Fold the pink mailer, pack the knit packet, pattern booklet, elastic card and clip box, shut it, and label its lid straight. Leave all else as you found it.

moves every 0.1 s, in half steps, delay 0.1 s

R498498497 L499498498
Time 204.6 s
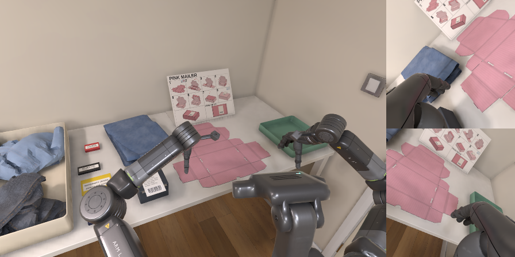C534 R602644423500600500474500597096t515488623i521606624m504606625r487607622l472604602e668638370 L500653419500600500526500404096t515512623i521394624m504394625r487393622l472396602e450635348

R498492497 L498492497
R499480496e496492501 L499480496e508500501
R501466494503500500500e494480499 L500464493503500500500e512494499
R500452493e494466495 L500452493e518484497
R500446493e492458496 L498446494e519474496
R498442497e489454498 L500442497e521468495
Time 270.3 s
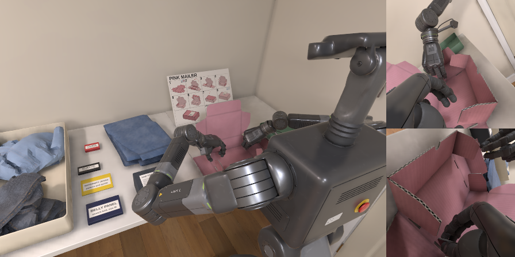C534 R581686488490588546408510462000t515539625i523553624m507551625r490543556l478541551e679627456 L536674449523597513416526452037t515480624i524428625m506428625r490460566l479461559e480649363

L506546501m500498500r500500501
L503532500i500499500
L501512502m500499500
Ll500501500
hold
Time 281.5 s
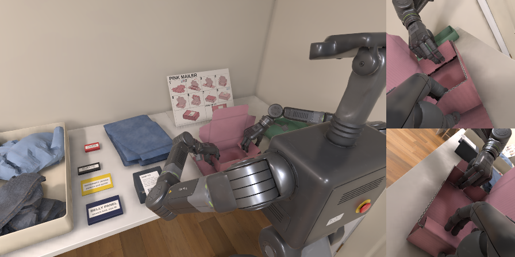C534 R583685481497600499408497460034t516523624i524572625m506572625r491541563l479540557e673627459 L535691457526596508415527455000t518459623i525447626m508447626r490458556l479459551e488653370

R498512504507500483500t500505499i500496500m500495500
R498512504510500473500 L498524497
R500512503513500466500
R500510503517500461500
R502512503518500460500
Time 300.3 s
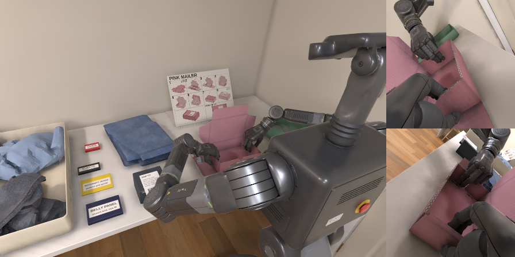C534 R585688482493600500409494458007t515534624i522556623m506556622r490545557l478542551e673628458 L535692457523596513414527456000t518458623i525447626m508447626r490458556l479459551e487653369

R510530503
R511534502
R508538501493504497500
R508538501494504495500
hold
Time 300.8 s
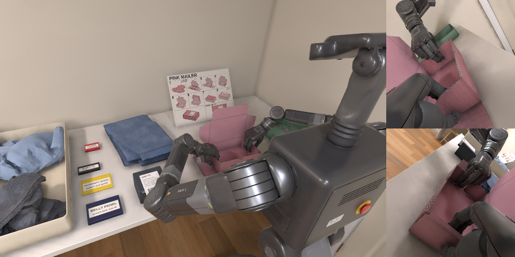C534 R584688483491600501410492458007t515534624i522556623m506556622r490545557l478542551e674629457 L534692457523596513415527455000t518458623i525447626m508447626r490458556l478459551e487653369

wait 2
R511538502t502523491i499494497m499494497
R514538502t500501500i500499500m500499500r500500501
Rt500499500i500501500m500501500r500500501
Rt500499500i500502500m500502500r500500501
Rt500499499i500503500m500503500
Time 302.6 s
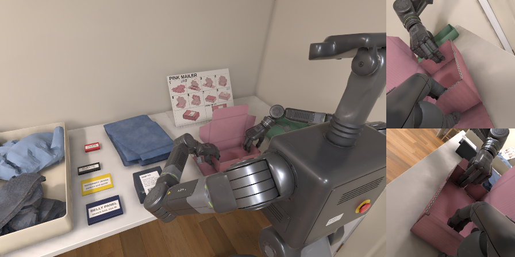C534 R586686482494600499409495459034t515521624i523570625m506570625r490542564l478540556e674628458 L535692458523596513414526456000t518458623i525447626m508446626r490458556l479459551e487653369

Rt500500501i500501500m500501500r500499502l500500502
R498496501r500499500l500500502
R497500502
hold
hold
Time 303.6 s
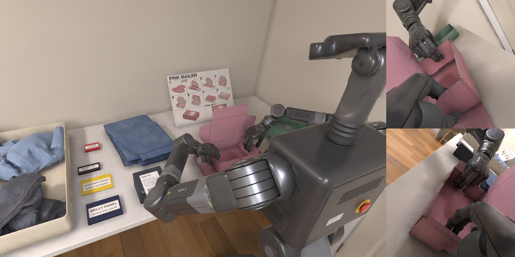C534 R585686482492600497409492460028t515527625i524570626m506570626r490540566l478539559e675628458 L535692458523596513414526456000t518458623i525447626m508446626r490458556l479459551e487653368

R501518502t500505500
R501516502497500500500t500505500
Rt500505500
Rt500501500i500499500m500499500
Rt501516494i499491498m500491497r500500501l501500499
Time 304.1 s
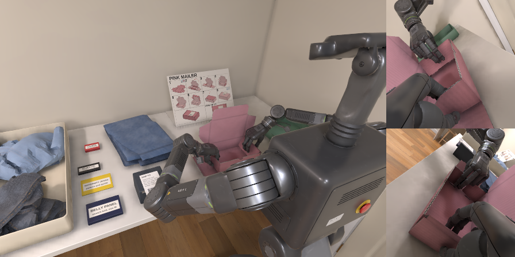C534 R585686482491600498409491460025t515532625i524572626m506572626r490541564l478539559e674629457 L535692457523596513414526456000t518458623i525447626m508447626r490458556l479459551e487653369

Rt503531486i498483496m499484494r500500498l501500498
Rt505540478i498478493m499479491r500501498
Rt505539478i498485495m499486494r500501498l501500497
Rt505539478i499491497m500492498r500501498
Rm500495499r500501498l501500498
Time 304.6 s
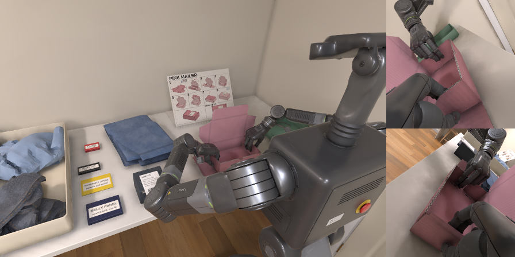C534 R586687483492600499409492459004t516538623i522557622m506557620r489544561l479540556e674629457 L535692458523596513414526456000t518458623i525447626m508446626r490458556l479459551e487653369

Rt505538478l500500498
Ri499492497m500493498l500500498
R496516498495502503500r500499499l500500498
R499522498493502507500l500501498
R500528500
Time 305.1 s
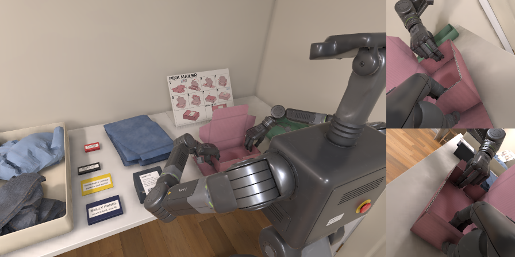C534 R586687483490599498409490459003t516540623i522558623m506558622r489546560l479539553e675629457 L535692458523596513414526456000t518458623i525447626m508446626r490458556l479459551e487653369

R499532498497502500500t505535480i499489496m499490495e494506499
R496536498499502491500l500501499
R496538498499502488500
R496538498498502487500t504535479l500501499
R496540498500502486500r500499499
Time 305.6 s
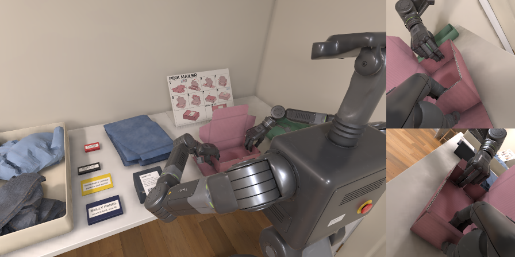C534 R586687483492600500409492460003t516540623i523558623m506558622r489546559l478541552e674628457 L535692457523596513414526455000t517458623i525447626m508447626r490458556l478459551e487653369

R496540498498500487500
hold
Rr500499499
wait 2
Rt502519492i499495498m500495498
Rt500501500i500501500m500500501r500500501
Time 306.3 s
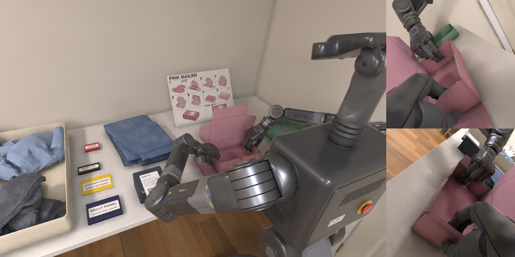C534 R586687483497600502409498459003t517539623i523558623m506557621r489545557l478541551e673627459 L535692457523596513414526455000t517458623i525447626m508446626r490458556l479459551e487653369

Rt500499500m500501500
Rt500500499i500503500m500502500r500501501
Rt500501499m500503500r500501501
Rt500501499i500503501m500504501r500501502
Rt500501499i500503501r499501503
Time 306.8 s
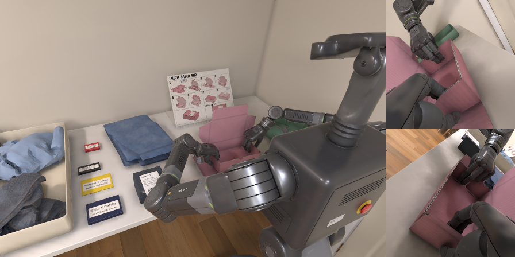C534 R584688483496600503409498459011t517533624i522560622m506559621r490544555l478541551e672628458 L535692457523596513414526455000t518458623i525447626m508447626r490458556l479459551e487653369

Rt499501499i500501500m500501500r499501504
Rt499502499i500498500m500498500
Rr500502505
Ri500498500
Rt500503499
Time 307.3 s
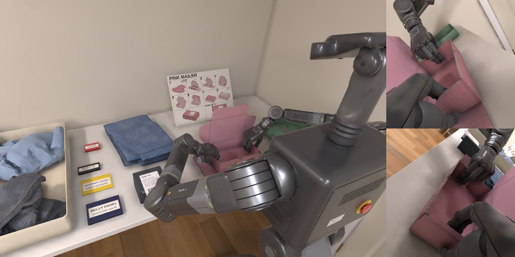C534 R584688483496600503409498459012t517532623i522560623m506560622r490544555l478542551e673628458 L535692457523596513415526455000t518458623i525447626m508447626r490458556l479459551e487653369

Rr499502505
hold
Rt499503499r499503506
Rr499502505
Rt500504498
Rt500504498r500503505
Rt500505498
Rr500503506
R506538498t500505498
R505542497t501505498
R505544497t501506498
hold
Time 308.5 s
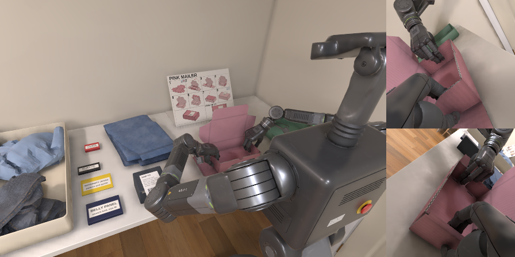C534 R585688483495600504409497460010t516534622i522559623m506560622r490545557l478542551e673628458 L535692457523596513415526455000t518458623i525447626m508447626r490458556l479459551e487653369

Rr499503506
hold
Rt501507498
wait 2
R505524497488500494500t500498500i501506501m500506501r499503508l501498502
R505504497488500496500t499495501i501508501m500508502r500501511l501497503
R502486496t499493502i501509502m500509503r500499514l500498505
R500474497490500500500t499492502r500499512
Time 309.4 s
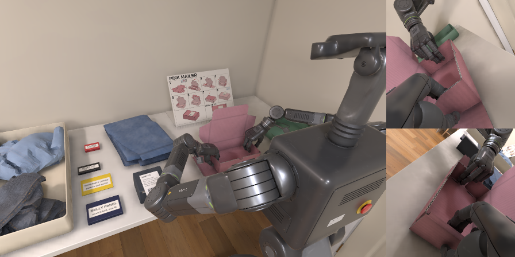C534 R585687483495600502408497460016t516533622i523564624m506564623r489546561l479540553e674627458 L535692458523596513414527456000t518458623i525447626m508446626r490458556l479459551e487653369

R499478498t499493502i500503501m500503501r500500508l500500503
R498486501r501497501
Ri500501500r501496495l501500502
R498500501500500500500t500499500r501496494
hold
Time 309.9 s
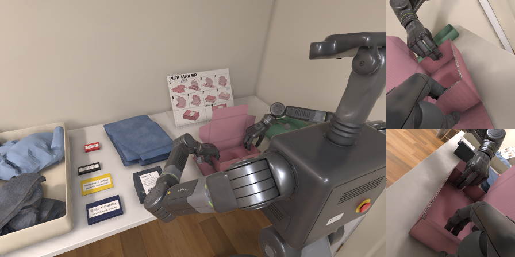C534 R585683482495600498408495460031t515524624i523570625m506570625r490542571l479539557e674626458 L535692458523596513414526456000t518458623i525447626m508446626r490458556l479459551e487653368

Rl500500501
Rl500500501
R500506503498500501500t500505500m500501500r500500499
R500514503498500504500
R500520503497500507500
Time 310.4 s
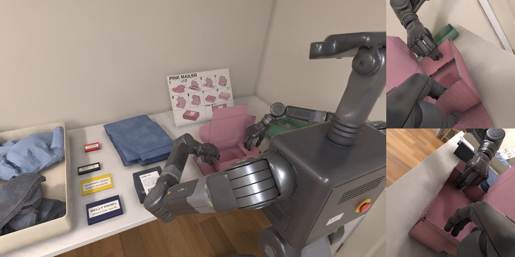C534 R585684482494600498409494460030t515526624i524571625m506571625r490540566l479539559e674626458 L535692458523596513414526456000t518458623i525447626m508446626r490458556l479459551e487653368

R500522503t500504500
R500518503t500504500i500500501
R500516503i500500501
R501516502t500503500i500499500
Rt500503500i500499499
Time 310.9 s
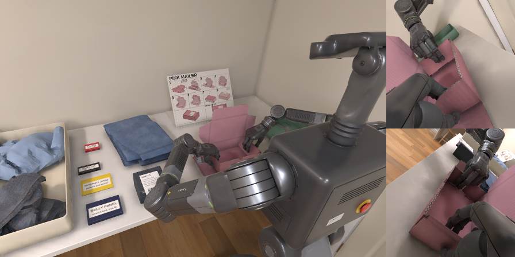C534 R585686482491600498409491460025t515531624i524572626m506571625r490541564l479539559e674628457 L535692457523596513414526455000t518458623i525447626m508447626r490458556l479459551e487653368

Rt500499500i500496499
Rt501514495i499489498m500493498r500500501l500500499
Rt503529487i498481495m500485495r500500499l501500498
Rt505539479i497477492m499480492r500500498l501500497
Ri498483494m499487495r500501498
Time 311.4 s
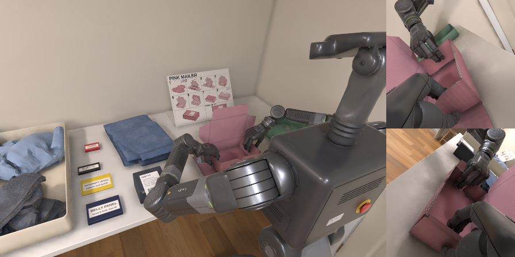C534 R585686482491600499409491460011t515535623i523562624m506562622r490542562l479539558e674628457 L535692457523596513414526455000t518458623i525447626m508447626r490458556l479459551e487653369

Rt505537479i499490497r500501498l501501497
Rt505537479m500495499r500501498
R497512500t504532483i499493498m500497500l500500498
R497516500t503527487i499494498m500498500r500500498l500500498
R497520500t502524489i499495498m500499500l500500498
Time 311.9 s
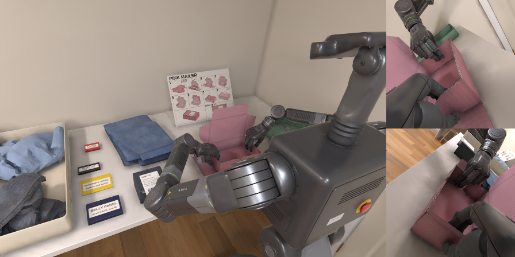C534 R586687483491600499409492460003t516540622i523558623m506558622r490545560l479539554e675628457 L535692458523596513414526456000t517458623i525447626m508446626r490458556l479459551e487653369

R497526500t502521490i500496499l500501498
R497530500t501520491i500497499m501500500
R497532500497502495500t502518492i499495498m500499499l500501499
R499536498t502518493i499496499
R499538498495502493500t502517494m500499500l500501499
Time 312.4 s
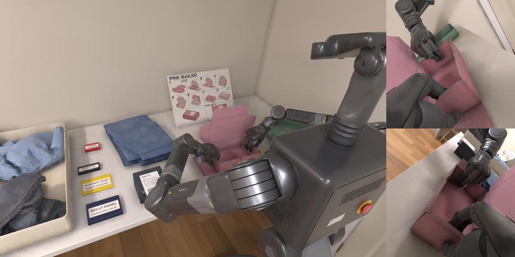C534 R586687483492600500409493460005t516539622i523558623m506559622r490546559l479540552e674629457 L535692457523596513414526455000t517458623i525447626m508447626r490457556l479459551e487653369

R499542498495500493500r500498499
R499544498496500491500t501517494e490506503
R502546499i500498499r500499499l500501500
R502544499m500501500r500499499
R503544498492502496500
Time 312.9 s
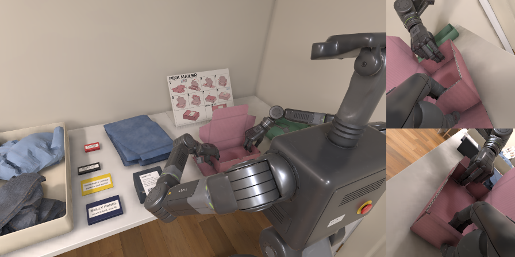C534 R585688483495600503409496459006t517536623i523557623m506558622r490544556l478542551e673628458 L535692457523596513415526455000t517458623i525447626m508447626r490457556l479459551e487653369

hold
R504542499t501519493r500499500
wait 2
R506538498t500510497i500499500
R503534498t500501500i500501500r500500501
Rt500499500m500501500
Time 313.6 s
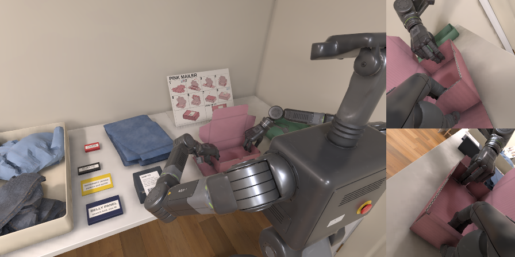C534 R585688483496600503409497459008t517535624i523556623m506559622r490544555l478542551e673628458 L535692457523596513415526455000t517458623i525447626m508447626r490457556l479459551e487653369

Rt500499499i500502500m500502500r500500501
Rt500500499i500503500m500503500
R509532499t500500499i500503500m500504500r500500501
Rt500499499m500502500
Rm500500501
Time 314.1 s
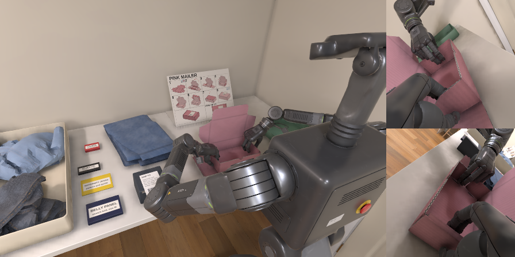C534 R584688483495600502409496459015t517530624i523559623m506562622r490543553l478542551e673628458 L535692457523596513415527455000t518458623i525447626m508447626r490457556l479459551e487653369

Rm500499500
R512528499t500501500r499501503
R512522499
hold
R510522500r500501504
hold
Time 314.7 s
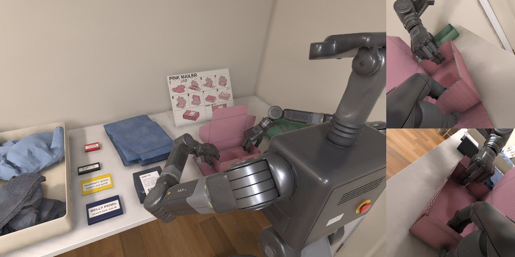C534 R584688483495600502409496459016t517530623i523560623m506562622r490543554l478542551e673628458 L535692457523596513415527455000t518458623i525447626m508447626r490457556l479459551e487653369

Rr500502504
Rr499502504
Rr499502504
R506520498
R506518498
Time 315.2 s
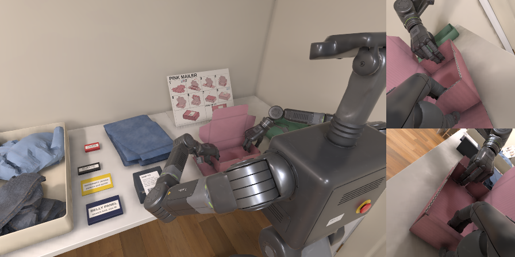C534 R585688483495600502409496459016t517530623i523560623m506562622r490544555l478542551e673628458 L535692457523596513415526455000t517458623i525447626m508447626r490457556l479459551e487653369

hold
Rr500501503
hold
hold
R503516498
R503512498r500500502
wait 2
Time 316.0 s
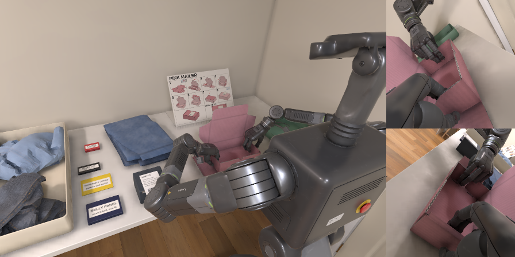C534 R585687483495600501409496460016t517530623i523560623m506562622r490545557l478542551e673628458 L535692458523596513414526455000t518458623i525447626m508446626r490457556l479459551e487653369

R502510499r500500501
R502508499
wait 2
R499506498
R499502498r500499500
hold
R500502500
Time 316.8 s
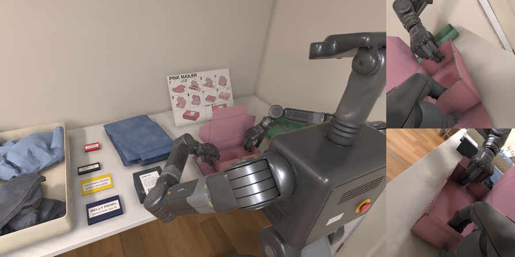C534 R585687482496600500409496460016t517530623i523560623m506562622r490544557l478542551e673627458 L535692458523596513414526456000t518458623i525447626m508446626r490457556l479459551e487653368

Rr500500499
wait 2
R500500500r500499499
R500496503r500499498
R500496503
Rt499497500i500502501m500501501r500498502l500499502
Rt499497501i501504502m500503502l501498503
Rt499497501i501505502m500504503r500498507l501498506
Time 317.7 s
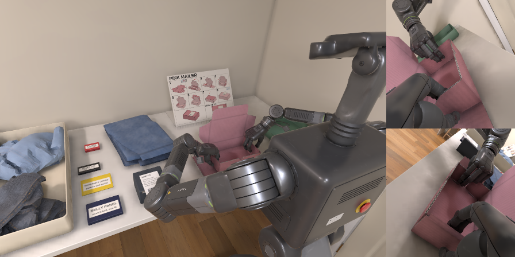C534 R586687482497600499409497460017t517529623i523561623m506562622r490543556l478542551e673627458 L535692458523596513414526456000t517458623i525447626m508446626r490457556l479459551e487653368

Ri501505502m500504502r500499504l500499503
R498498501t499494500i500509501m500508501r500497504
R498496501t499489500i500515500m500512500r500498504l500500502
R498490501t499484500i500521499m500516500r500498505
R498486501i500513500m500514500r500500504
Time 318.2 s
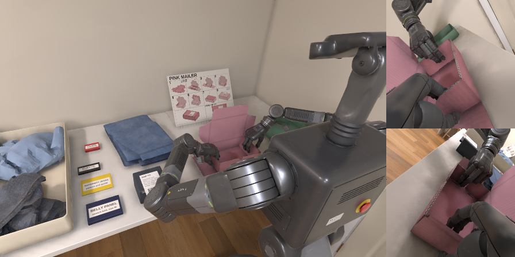C534 R585686482496600499409496460036t515522624i524573626m506572625r490539563l478540556e673627458 L535692458523596513414526456000t518458623i525447626m508446626r490457556l479459551e487653368

R498482501i500505500m500509500r500501502l500500502
R500478503498500501500i500499500m500503500
R500478503i500498500m500499500
Rl501499501
R498496501498500501500
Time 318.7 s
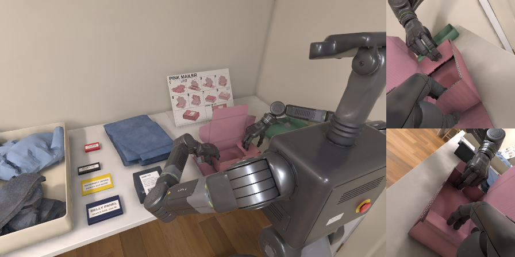C534 R586682482496600499409496460061t515510624i524585625m506586625r490540566l478540559e674625459 L535692458523596513414526456000t518458623i525447626m508446626r490457556l479459551e487653368

hold
hold
R498504501t500503500i500497500m500497500
R498508501t500505500i500495500m500495500
R498510501500500503500i500495500
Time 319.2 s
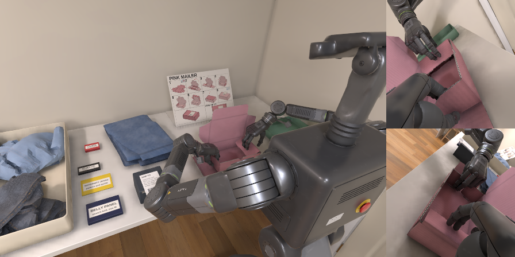C534 R586681482495600498409495460059t515510624i524584625m506584625r490540566l479539560e674625458 L535692458523596513414526456000t518458623i525447626m508446626r490457556l479459551e487653368

R500510503t500504500i500495500m500495500
R500508503t500504500i500501500m500495500
R500508503498500501500t500504500i500501500m500495500
R500508503t500504500i500502500m500501500
R500510503500500503500t500504500m500502500
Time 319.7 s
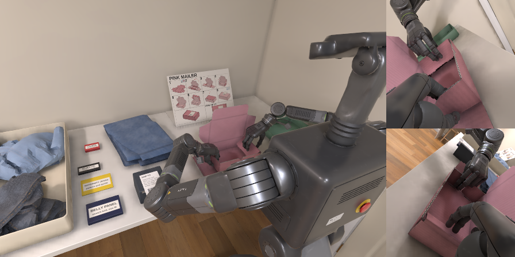C534 R586683482493600498409493460047t515517624i524580625m506577625r490540566l479539560e674627458 L535692458523596513414526456000t518458623i525447626m508446626r490457556l479459551e487653368

R498510501500500503500t500504500
R500510500t500504500
R501508502498500501500t500504500
R500508503t500504500
R500510503498500501500t500504500
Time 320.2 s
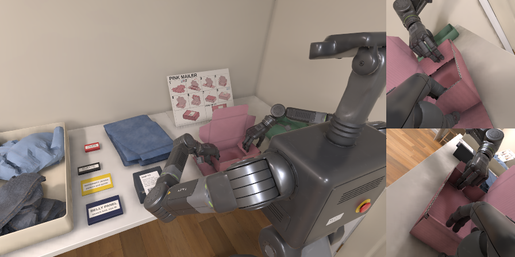C534 R586685482492600497409491460043t515522624i524581625m506580625r490540566l479539560e675628457 L535692458523596513414526456000t518458623i525447626m508446626r490457556l479459551e487653368

R498510501498500501500t500504500
R501514502498500504500t500503500
R502516503t500503500
Rt500503500
Rt500503500
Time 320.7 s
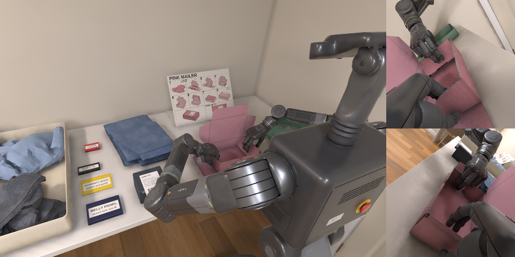C534 R586686482488599497409488460038t515527624i524581625m506580625r490540564l479539560e675629457 L535692458523596513414526455000t517458623i525447626m508447626r490457556l479459551e487653369

Rt500503500
Rt500503500
Rt500503500
hold
Rt500503500
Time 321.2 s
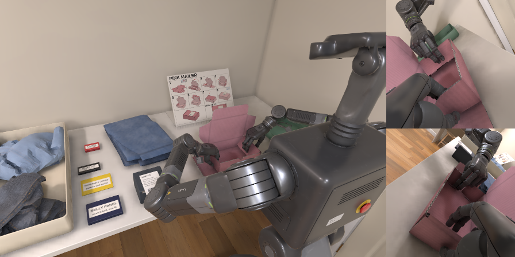C534 R585686482488599497409488459033t515532624i524581625m506580625r490540564l479539560e675629457 L535692458523596513414526455000t518458623i525447626m508447626r490457556l479459551e487653369

Rt500503500
Rt500499500
R501512502498502497500t501514494i499491499m500492498r499500500l500501498
R501510502498502494500t503528487i499484498m500485496r500501498l500500497
R501508502500502493500t504533483i498482497m500482495r500500497l501500497
R500506500498500494500t504530485i499488498m500488497r500501498l501501497
Rt503525489i500495499m500495499r500501498l501501497
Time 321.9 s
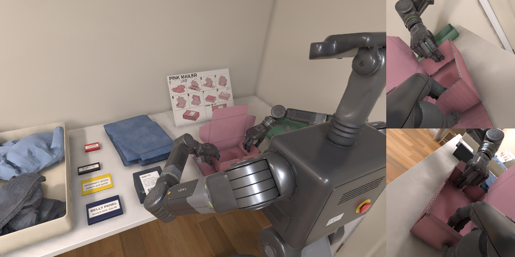C534 R586686483491600498409491460016t516538623i523570624m506569623r490542562l479539557e675629457 L535692458523596513414526455000t518458623i525447626m508446626r490457556l479459551e487653368

Rt501516494i501503501m500503502r500501498
Rt500510497i501506501m500505502r500501498l500500498
Rt500506498i501507501m500506502r500500498l500500498
Rt500503499m500505501l500500498
Rt500501500r500499499l500501498
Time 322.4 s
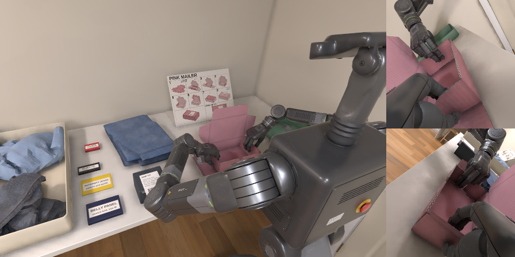C534 R586686483492600498409492460016t515540623i523572624m506571624r490545559l479540554e675628457 L535692458523596513414526456000t517458623i525447626m508446626r490457556l479459550e487653368

Rt500501500i500502500r500498499l500501499
Rt500500501m500501500r500497500l500501501
Rt501500500i500502500r500497501l500500502
Rt501500500m500501501r500498503l500499503
R498504501m500501501l500499503
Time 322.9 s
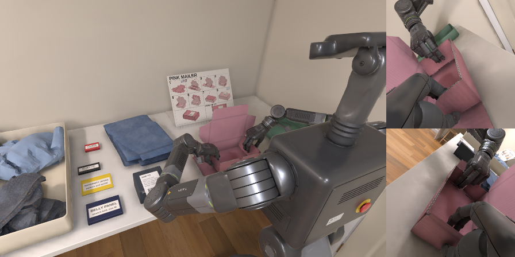C534 R586686483492600497409491460023t515537624i524575625m506575624r490542559l479541553e675628457 L535692458523596513414526456000t518458623i525447626m508446626r490457556l479459551e487653368

Rr500499503
Rt500503499
Rt501506498i499498500m499497499
R498508501t502518493i499492499m499491497r500500501l501500500
R497510500t504531485i498484497m499484494r500501499l501501499
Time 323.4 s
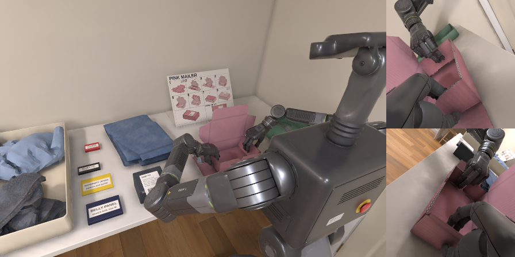C534 R586686483491600498409491460023t515537624i523575625m506575625r490541561l478540556e675628457 L535692458523596513414526455000t517458623i525447626m508446626r490457556l479459551e487653368

R497512500498500501500t505537479i498482496m500482494r500501498l501501498e500496503
R497512500497500502500t505536479i499488497m500489496e498500501
Rt506538478i500492498m500493499r500501498l500500498
R494512499t505538478l500500498
hold
